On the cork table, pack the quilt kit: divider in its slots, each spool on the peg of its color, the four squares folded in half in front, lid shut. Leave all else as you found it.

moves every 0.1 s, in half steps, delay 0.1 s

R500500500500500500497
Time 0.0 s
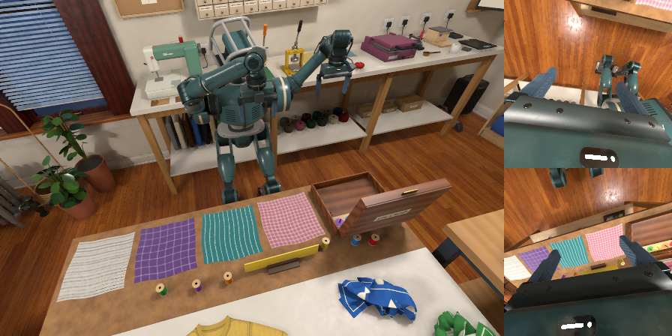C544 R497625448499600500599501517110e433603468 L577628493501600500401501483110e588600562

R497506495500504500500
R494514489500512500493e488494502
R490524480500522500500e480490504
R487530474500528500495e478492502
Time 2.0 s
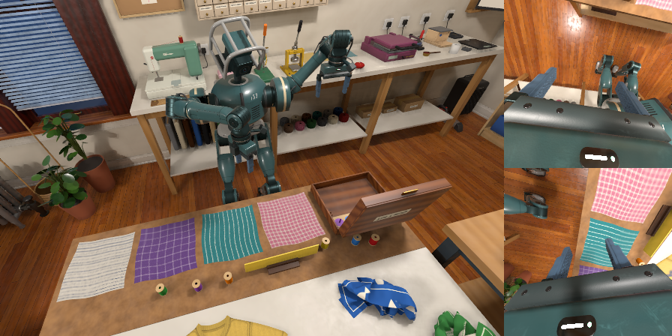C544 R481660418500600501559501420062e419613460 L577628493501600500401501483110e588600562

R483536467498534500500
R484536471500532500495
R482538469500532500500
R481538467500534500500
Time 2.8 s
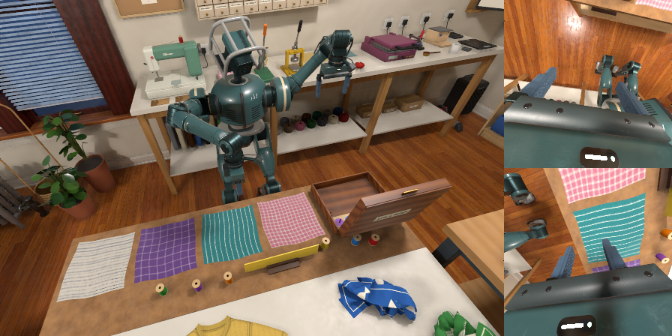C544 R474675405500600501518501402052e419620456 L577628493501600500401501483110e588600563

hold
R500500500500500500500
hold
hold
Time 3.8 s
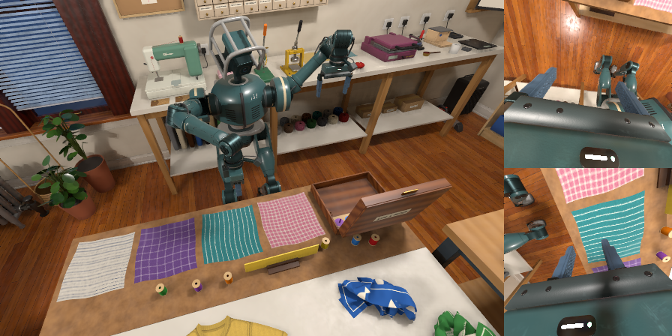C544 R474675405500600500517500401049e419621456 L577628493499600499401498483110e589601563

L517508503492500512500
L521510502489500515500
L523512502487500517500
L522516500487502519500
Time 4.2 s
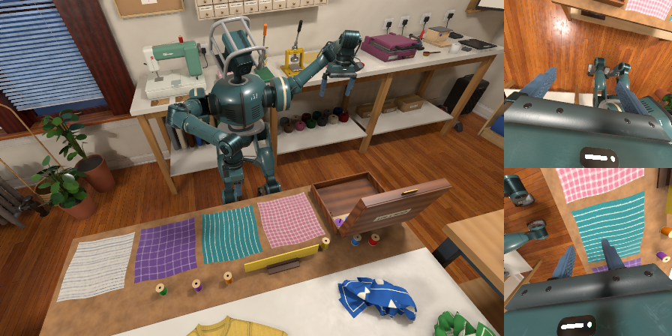C544 R474675405500600500517500401049e419621456 L581630494489599491402487484110e594608565

L520518496486504521500e528554507
L518522490484504524500e527560503
L516524487485506525500
L513528481483510526500
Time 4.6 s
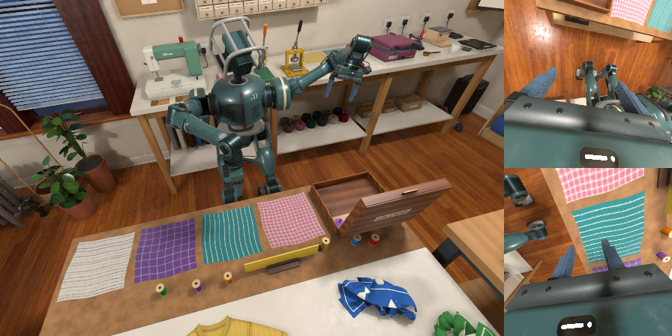C544 R474675405500600500517500401049e419621456 L586634493472594480406469489110e600621567

L507530472483512526500
L497530466483514528500
R500500500 L488528460483516528500
L478524451481520526500e515578444
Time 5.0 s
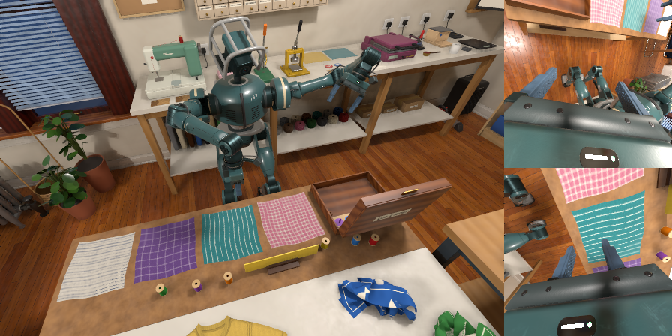C544 R474675405500600500517500401049e419621456 L586640486451582472414449503110e607639562

Re502498500 L466520443480524524500e510578429
L455516436480526524500e504570416
L440508432482530520500e495562411
L429506431483532518500e486548401
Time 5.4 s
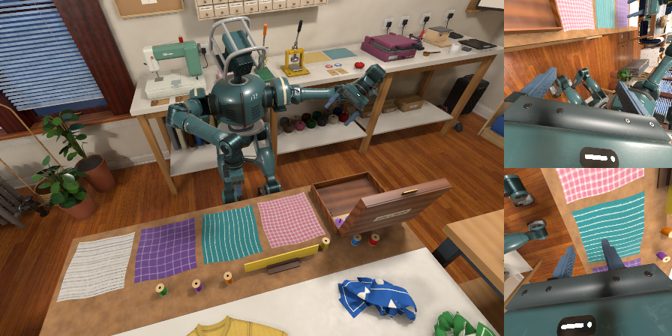C544 R474675405500600500517500401049e419621456 L578644473431567472427437527110e609655547

L420504424482534514500e477538394
L410508418484536509500e470522392
L401516414486536501500e462506389
L395528411486536493500e451498389
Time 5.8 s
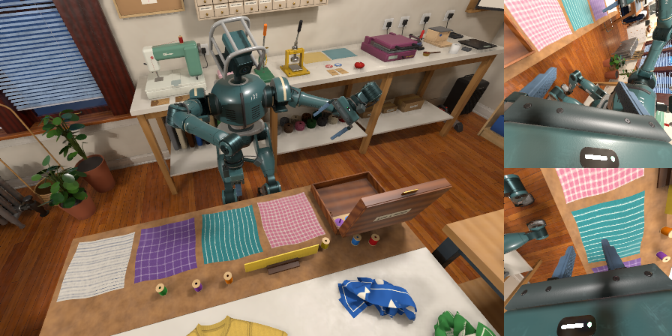C544 R474675405499600500517500401049e419621456 L560646456420558485444436552110e604663523

L397540414487536486500e448486400
L407550423488532480500e449478416
L415554433487530476500e449472427
L421556440488530472500e449462437
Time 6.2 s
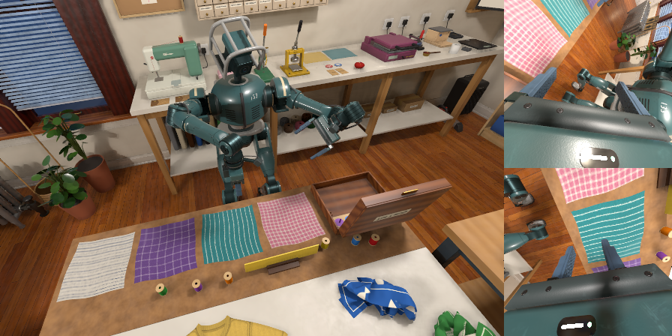C544 R474675405500600500517500401049e419621456 L538655438426567501454448572110e593661501

L433554448487528468500e448458443
L444550456486526468500e449462451
Re500502500 L451548459487526466500e446460456
L462540463487524464500e448454463
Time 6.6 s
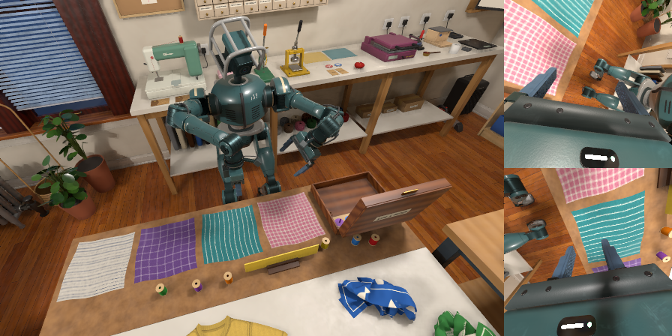C544 R474675405500600500517500401049e419621456 L524666427445583509461465585110e581652487

L471532467485522466500e451458469
L482526469487520468500e452462475
L488522472487520468500e453464477
L495514475488518470500e458466482
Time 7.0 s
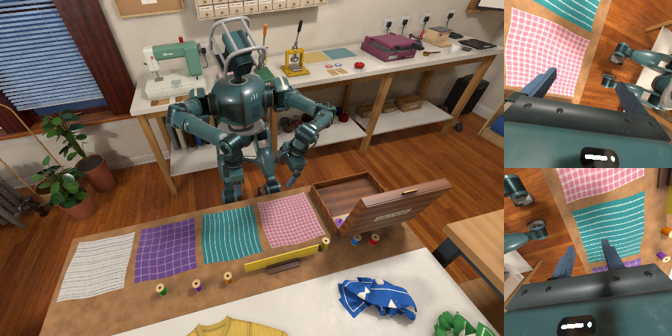C544 R474675405500600500517500401049e419621456 L518673420470595508470482594110e569643479

L499510476488514472500e463468487
L502504479491512475500e465472489
L503502483491512477500e472476493
L503500485493510483500e479480496
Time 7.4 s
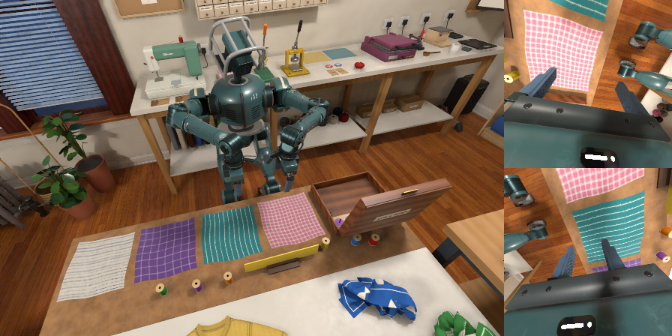C544 R474675405500600500517500401049e419621456 L518675415490599503479495598110e561636476

L504498489495506487500
L503498493496504491500
L501500496
L502500498500500498500
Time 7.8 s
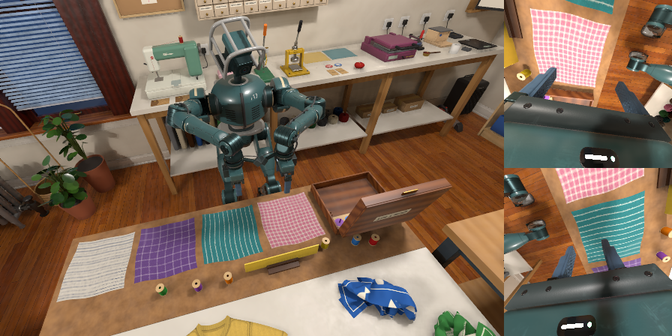C544 R474675405500600500517500401049e419621456 L519675413500600500484500599110e557633476

hold
hold
hold
B506499501
B520498503
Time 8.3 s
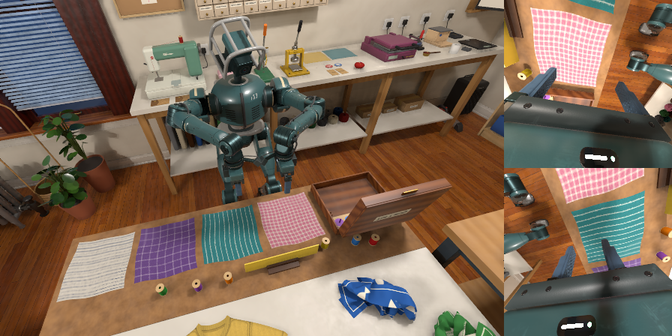C544 R474675405500600500517500401049e419621456 L519675412500600500483500599110e556633475

B535497505
B546497506
B547497507
B540497506
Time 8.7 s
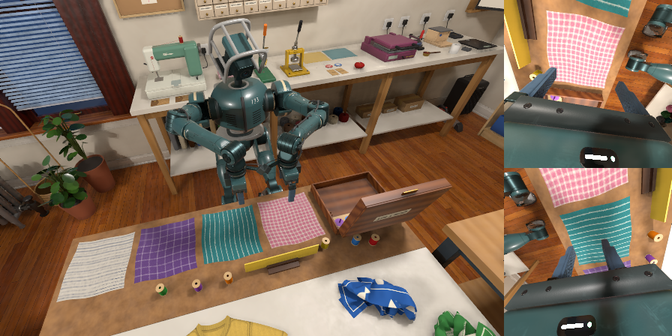C544 R477675392500600500518500402049e421621442 L522675400500600500482500598110e559633463

B526498504
hold
hold
B499500500
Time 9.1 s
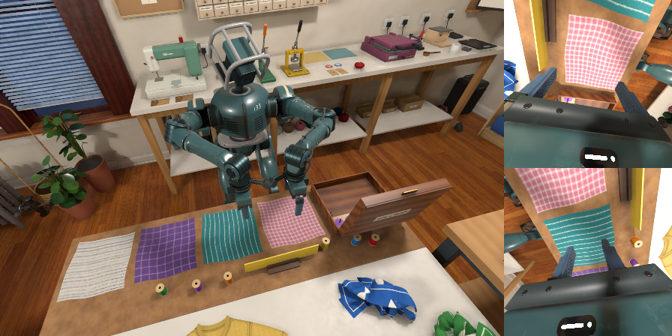C544 R481676379500600501519501402049e424621429 L525675388500600500481500598110e561633452

B502500500
B504499500
B505499501
B505500501
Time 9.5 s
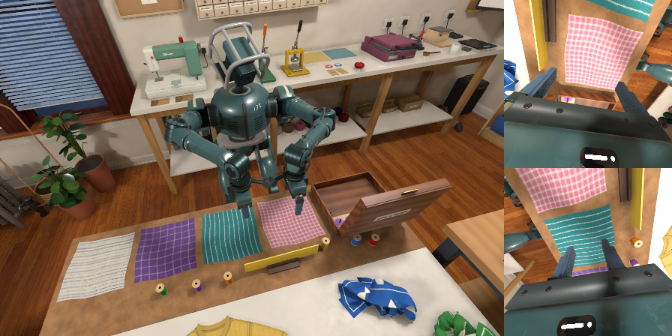C544 R481675379500600500519500402049e424621429 L525675388500600500481500598110e561633452

B506500501
B507499501
B508499501
B508499501
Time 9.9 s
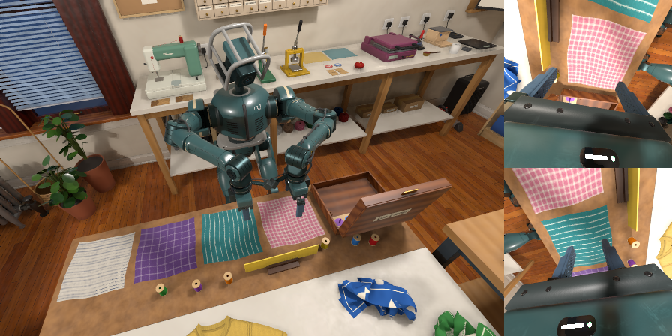C544 R481675377500600500520500402049e425621426 L525675385500600500481500598110e561633449

B508500501
B509500501
B510499501
B510499502
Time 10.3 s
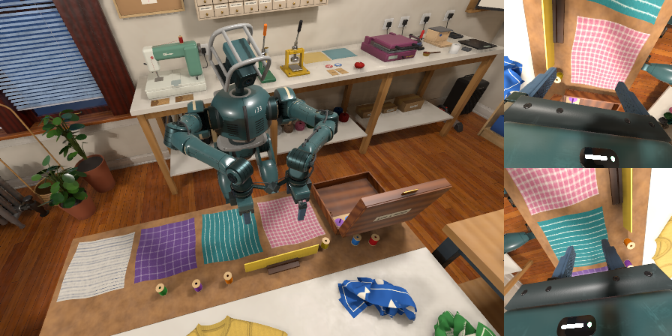C544 R482675373500600500520500402049e426621422 L526675382500600500480500598110e562633446

B510499502
B510499502
B510499501
B511499501
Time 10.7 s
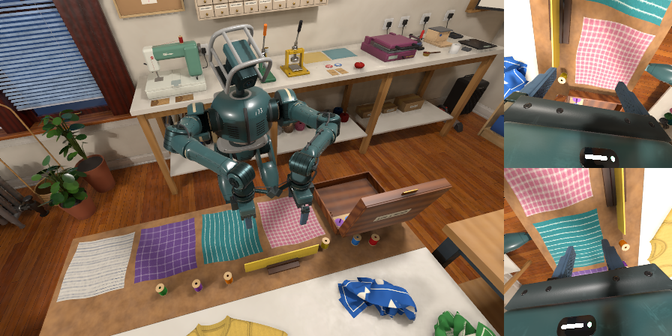C544 R484675368500600500520500402049e426621417 L528675378500600500480500598110e563633442

B511499501
B510499502
B510499502
B510499502
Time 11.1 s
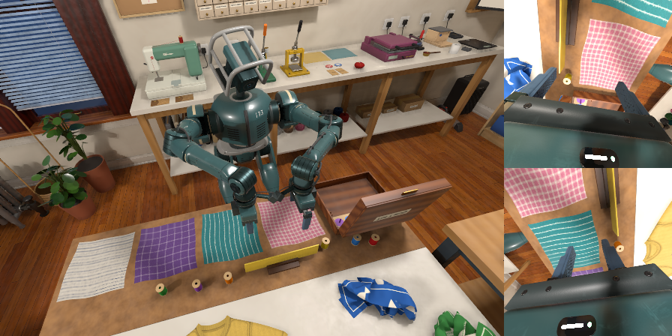C544 R485675364500600500521500402049e427621413 L529675373500600500479500598110e564633438

B510500501
B509500501
B509499501
B508499501
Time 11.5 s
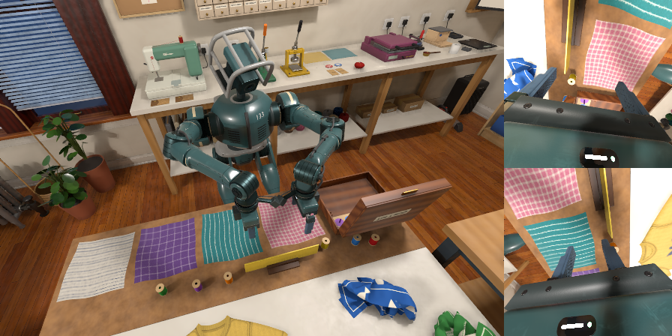C544 R486675360500600500521500402049e429621408 L530675369500600500479500598110e565633434

B508499501
B507500501
B506500501
B505499501
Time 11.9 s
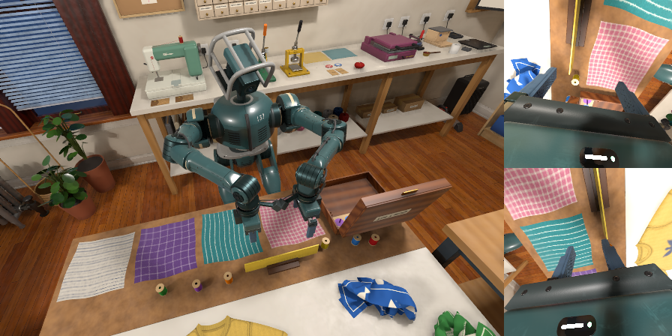C544 R487675356500600500522500402049e429621404 L531675366500600500479500598110e565633431

B504499501
B504500501
hold
B502500500
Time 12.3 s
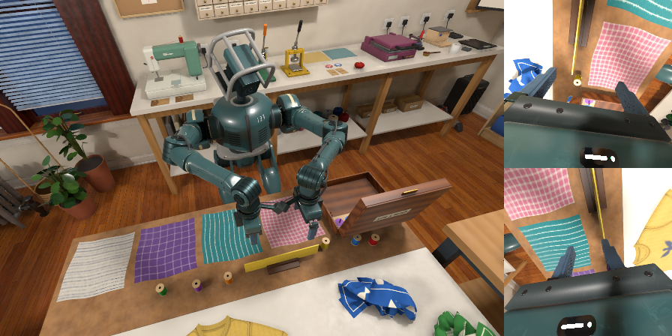C544 R487675354500600500522500402049e430621402 L531675364500600500478500598110e566633429

hold
hold
hold
hold
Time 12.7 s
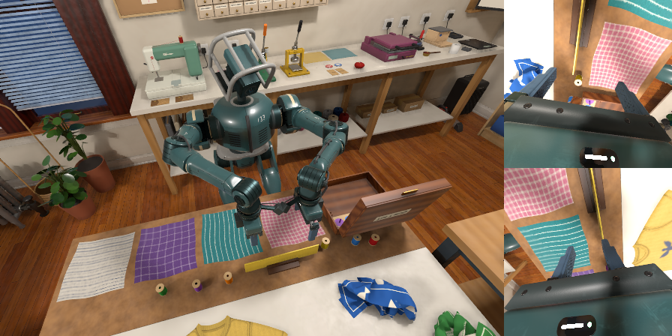C544 R488675354500600500522500402049e430621402 L531675363500600500478500598110e566633428

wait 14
R500502500 L500502500500500500492
R501510496 L501510496
R502520489500500500495 L504520491500500500476
R505532485 L505532485
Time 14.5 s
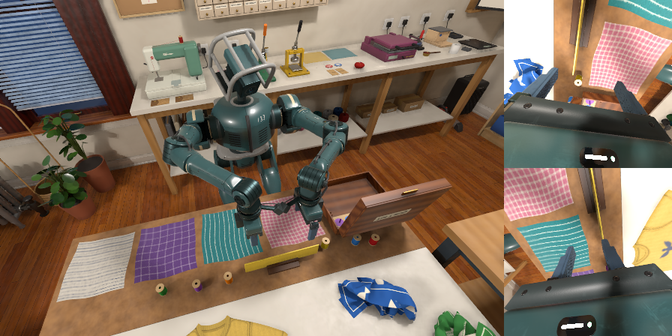C544 R488676353500600500522500402049e430621402 L532676363500600500478500598102e566633428

R507540482500498500496 L504538481500498500476
R506542480 L504542479
R506542478500498500497 L506542480500498500476
R506544478 L506542480
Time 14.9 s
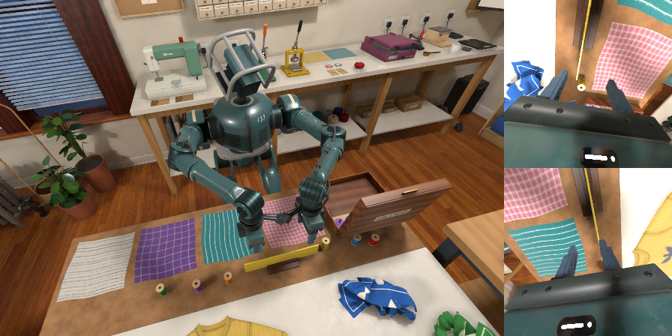C544 R489684350500600500523500403041e433627400 L533684359500600500477500597069e564637426

R504544481500500500497 L507544482500498500482
R503540485 L505540485
R504538489 L504538489500500500495
R503534493498498500500 L501534494
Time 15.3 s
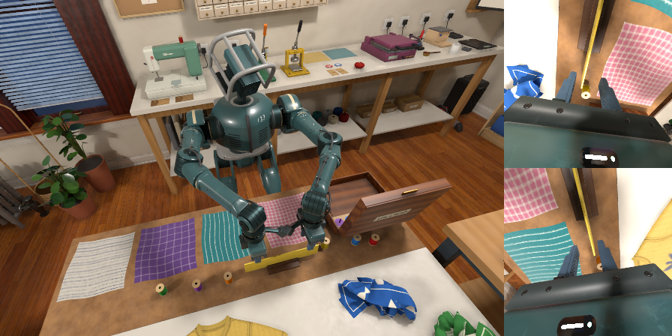C544 R490693346500600501523501403035e437633399 L534693355500600500476500597043e561643425

R499532496498498500496 L501532496500500498495
R500530500500500500500 L500528500
R500530500 L500530500498500500496
R500530500 L502532500e506508499
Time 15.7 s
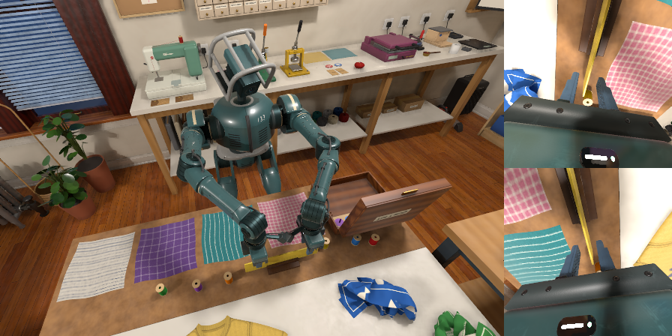C544 R490701345499600500524500403031e438637398 L534700355501600500476500597034e560646424

R500530500500500500497 L500528500
R498524500 L498522500
R500516500 L500518500
R500508500 L500508500
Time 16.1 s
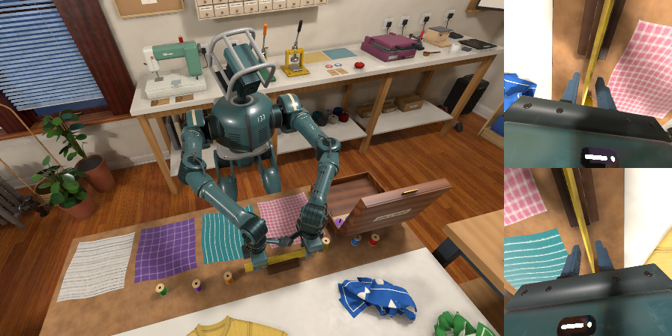C544 R490707345499600500524501403028e438640397 L534706355501600500476500597030e561648424

hold
L500500500
hold
R500500500500500500495 L500500500500500500495
hold
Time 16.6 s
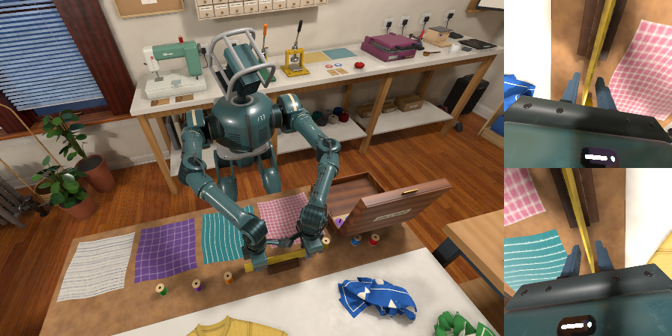C544 R490708345499600500524500403028e438640397 L534708355500600500476501597030e561649424

R500500500500500500495 L500500500500500500495
L500500500500500500495
R500500500500500500495 L500500500500500500495
L500500500500500500495
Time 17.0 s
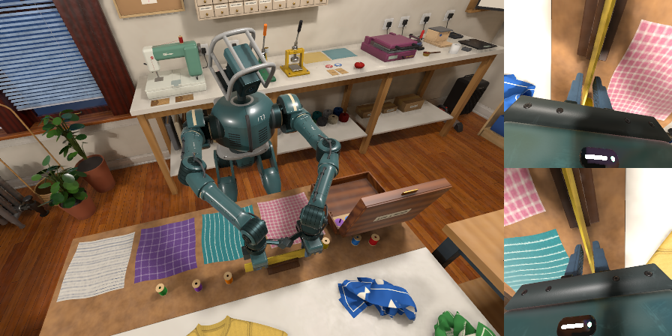C544 R490708345499600500524500403019e438640397 L534708355500600500476501597020e561649424

R500500500500500500496 L500500500500500500495
L500500500500500500495
R500500500500500500497 L500500500500500500496
L500500500500500500497
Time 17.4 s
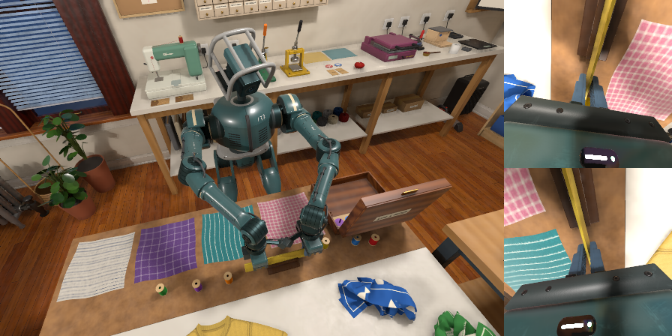C544 R490708345499600500524500403010e438640397 L534708355500600500476501597010e561649424

R500500500500500500497 L500500500500500500497
hold
hold
R500500500500500500504
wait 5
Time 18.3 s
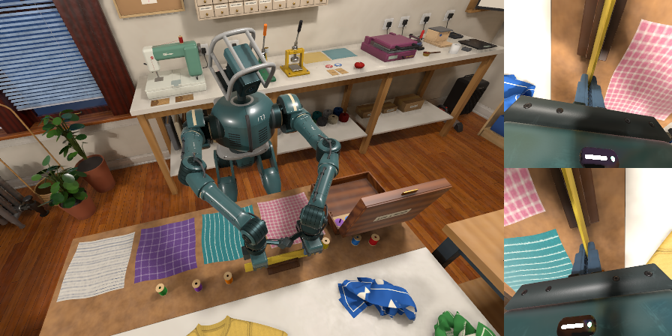C544 R490708345499600500524500403003e438640397 L534708355500600500477501597004e561649424

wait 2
R500494500 L500494500
R500490500 L500488500
R500482500 L500482500
R500480500 L500480500
R500478500 L500478500
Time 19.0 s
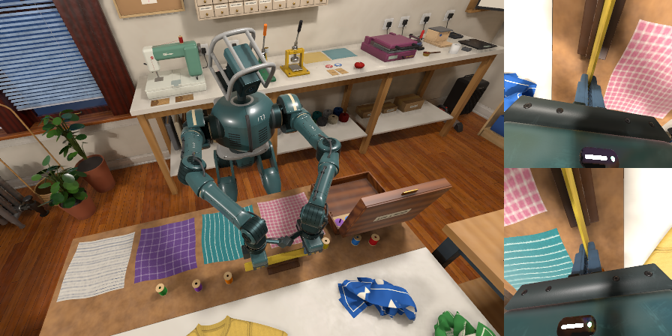C544 R490706345499600500524500403003e438639398 L534705355501600500476501597004e561648424

R500476500 L500476500
R499466504 L498466502
R500458508 L497458507
R497452515 L497452515
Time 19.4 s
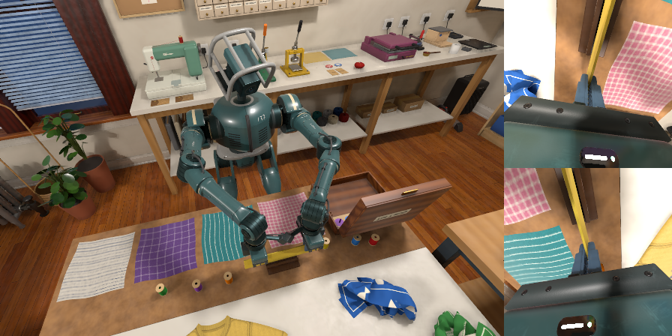C544 R490700345499600500524500403003e438636398 L534700355500600500477501597004e561645425

R496452523 L494452524
R492464540 L491464538e531474514
R487478558e449460510 L486476554
R485490568e447462511 L484488564
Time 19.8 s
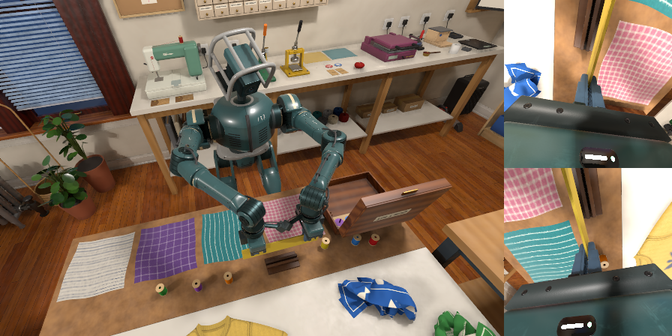C544 R489690350499600500523500403003e432629399 L533690360501600499476501597004e566640427

R485496570e449470510 L483496569
R485500570e453476511 L483500569
R485500568 L485500566
R489500555 L486500554
